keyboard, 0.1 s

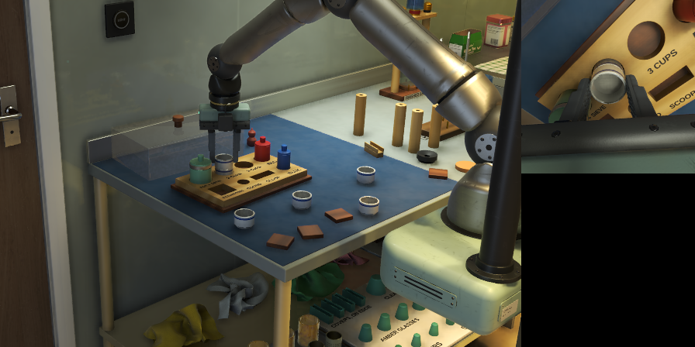R -66 674 1693, 0 100 0, 99 0 10, 41. Camera 738, 1 39 92, 100 -3 0

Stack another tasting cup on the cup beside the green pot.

> z10
